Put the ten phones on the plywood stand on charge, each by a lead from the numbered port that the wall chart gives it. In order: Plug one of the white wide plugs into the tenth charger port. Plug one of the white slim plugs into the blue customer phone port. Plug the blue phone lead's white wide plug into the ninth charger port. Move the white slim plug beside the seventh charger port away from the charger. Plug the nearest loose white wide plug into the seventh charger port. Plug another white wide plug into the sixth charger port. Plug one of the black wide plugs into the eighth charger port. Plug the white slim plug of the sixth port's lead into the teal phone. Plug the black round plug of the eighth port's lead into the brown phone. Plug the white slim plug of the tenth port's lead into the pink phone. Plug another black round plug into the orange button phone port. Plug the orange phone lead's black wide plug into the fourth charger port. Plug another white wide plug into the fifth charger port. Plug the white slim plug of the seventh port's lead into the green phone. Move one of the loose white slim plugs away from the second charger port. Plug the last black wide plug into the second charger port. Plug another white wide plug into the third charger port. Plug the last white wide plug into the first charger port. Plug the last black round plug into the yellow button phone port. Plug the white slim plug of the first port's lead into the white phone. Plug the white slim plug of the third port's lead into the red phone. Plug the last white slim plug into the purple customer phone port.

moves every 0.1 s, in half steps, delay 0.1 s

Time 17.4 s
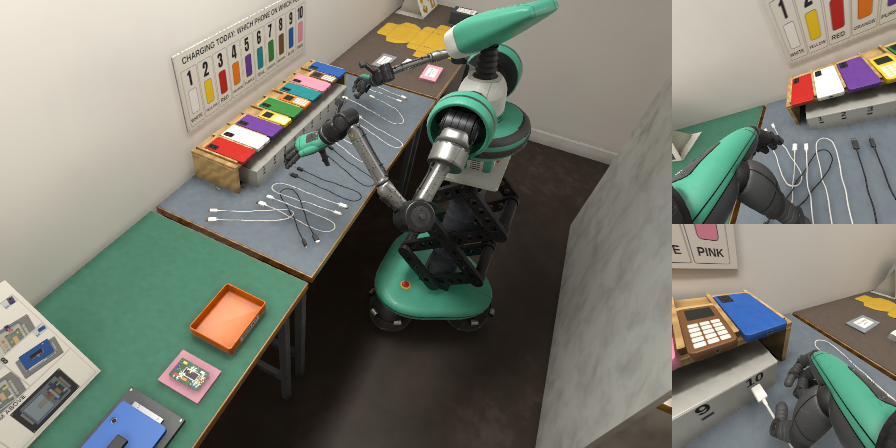C546 R532743685453588494483497599012t517528606i517566608m506544574r490540566l478539559e638684682 L488705510500598517600501496096t515512623i521394624m504394625r487393622l472396602e565711460

R523498511498440499500
R528498514500440500500
R532500515500440500500
R537500516500446500500
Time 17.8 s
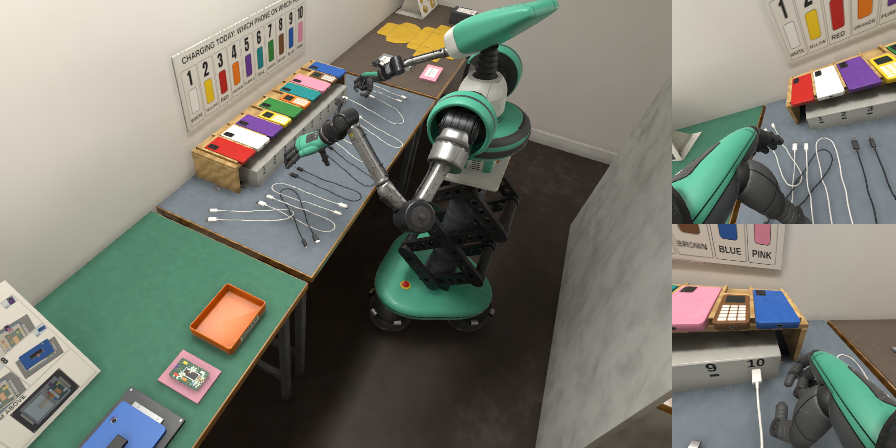C546 R538743686461588474442499581012t517528606i517566608m506544574r490540566l478539560e652680683 L488706510500598517600500496096t515512623i521394624m504394625r487393622l472396602e565711460

R537500518500452500500
R539502517500454500500
R539502517501456498500
R539502517501456498500
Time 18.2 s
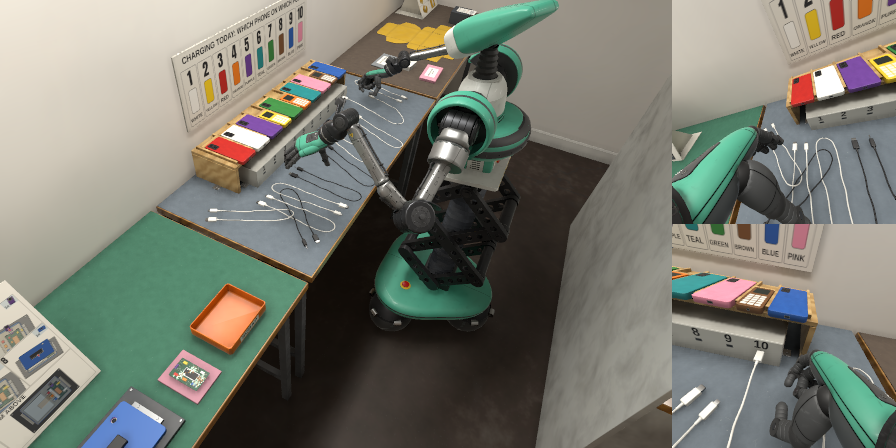C546 R547744689474589462417499555012t517528606i517566608m506544574r490540566l478539560e659677683 L488706510500598517600500496096t515512623i521394624m504394625r487393622l472396602e565711460

R545504516501450498500
R552506518500444500500
R554504518500440500500
R556502517500440500500
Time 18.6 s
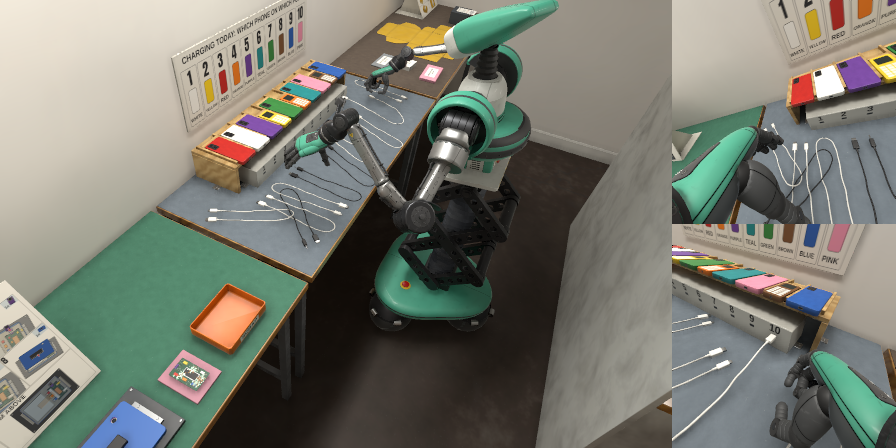C546 R558745692490589456402499521012t517528606i517566608m506544574r490540566l478539560e661678682 L488706510500598517600501496096t515512623i521394624m504394625r487393622l472396602e565711460

R555504515502440500500
R555506515502438500500
R556506517501438498500e458506504
R556506517501438498500
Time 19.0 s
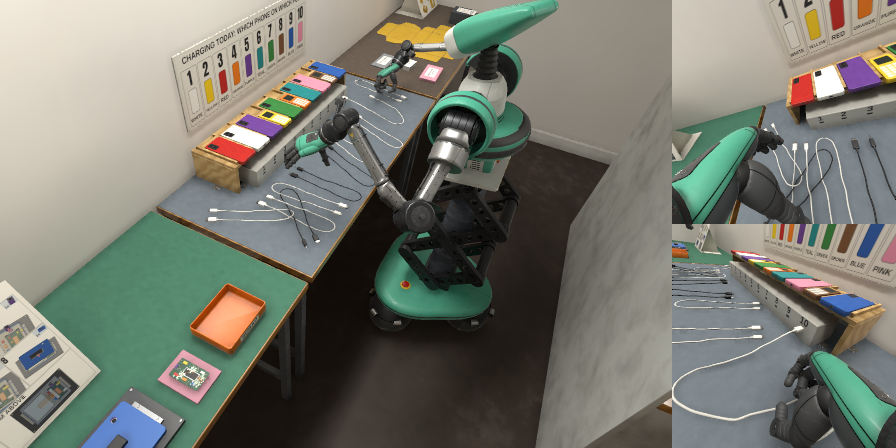C546 R570745696509590457403499476012t517528606i517566608m506544574r490540566l478539560e657680683 L488706510500598517600501496096t515512623i521394624m504394625r487393622l472396602e565711460

R554508518501440498500
R552512518501440498500
R546514518502444500500
R539514517501452498500
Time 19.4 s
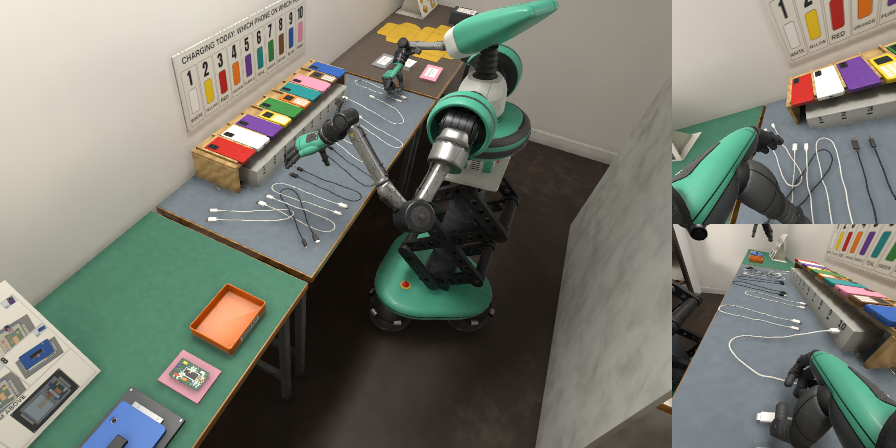C546 R582747700526590466422498437012t517528606i517566608m506544574r490540566l478539560e648682683 L488705510500598517600501496096t515512623i521394624m504394625r487393622l472396602e565711460

R530514513501464498500
R519510510501476498500
R510506506501488498500
hold
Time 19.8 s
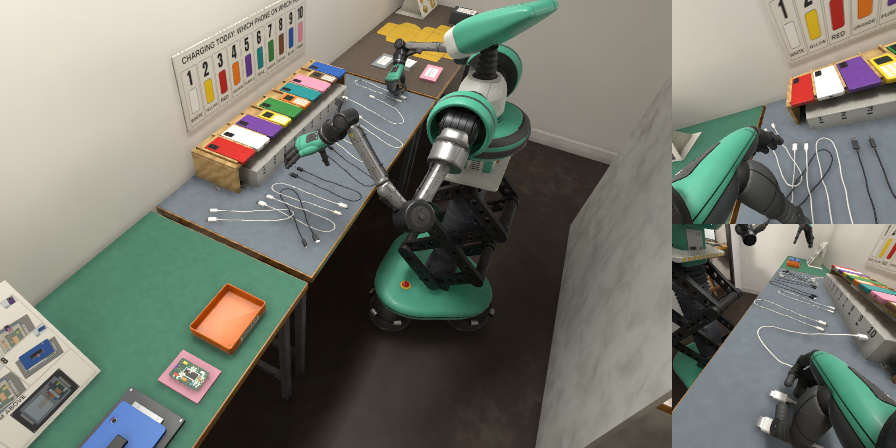C546 R588750703533591473439499421012t517528606i517566608m506544574r490540566l478539560e641684682 L488706510500598517600501496096t515512623i521394624m504394625r487393622l472396602e565711460

hold
R499506496505498497500t501501500i500499500
R496510493509500494500t501502499i500498499r500500499
R494516491510500491500t501504498i501496498m500500498r500500497l501500498
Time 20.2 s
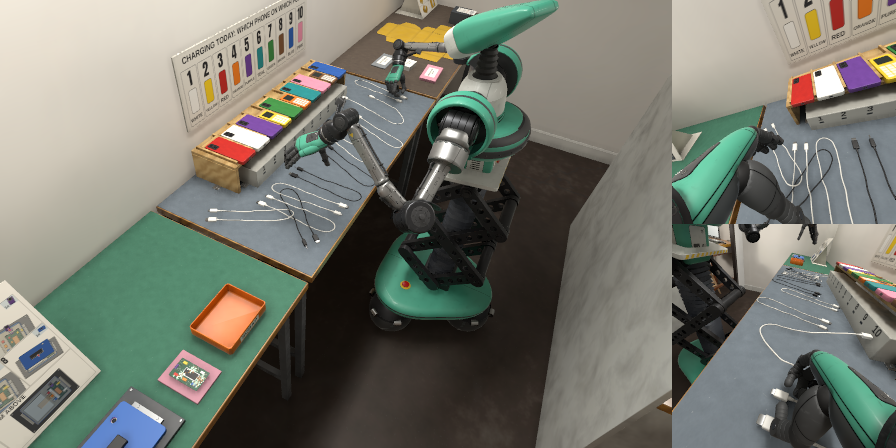C546 R588751703535591476440502420011t517529606i517566608m506544574r490541566l478539560e641684682 L488705510500598517600501496096t515512623i521394624m504394625r487393622l472396602e565711460

R491520490511500493500t500501500i500499500m500499500r499500500l501500500
R494522491509500496500t500502500i500498500m500500499r500500499l500500499
R497520497t500498501i500501501m500500501r500500502l500500501
R497516497r500500501
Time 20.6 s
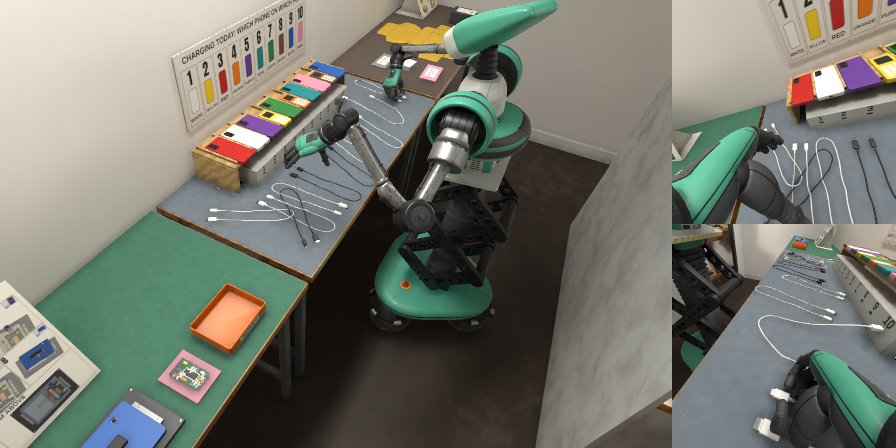C546 R587755701539590482440510421007t518531606i518564607m506543573r490540565l479539559e641684682 L488706510500598517600500496096t515512623i521394624m504394625r487393622l472396602e565711460

R497512495
R494506491497500503500m500500501
R491502488493500504500e491500498
R491504488489500507500i499501501e491502498
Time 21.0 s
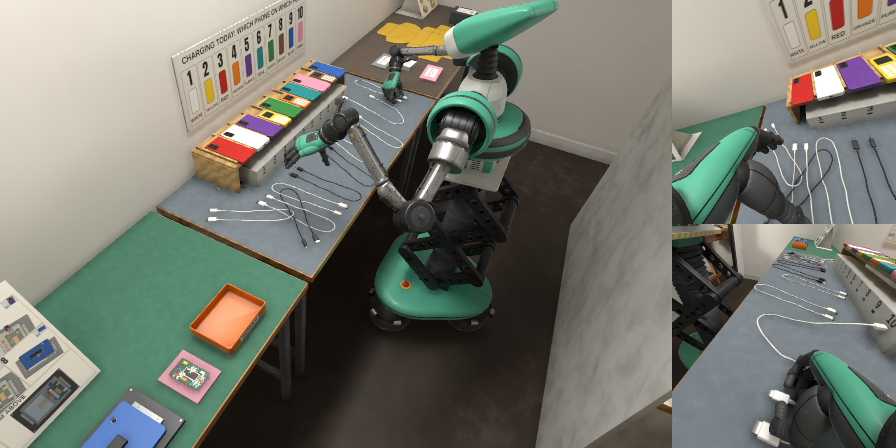C546 R586757700538590480440508421010t518529606i518564607m506543574r490540566l479539559e640686682 L488705510500598517600501496096t515512623i521394624m504394625r487393622l472396602e565711460

R494506491490500509500
R499508496493500506500t499501500
R502508500495500503500t498500501
R502508501496500501500
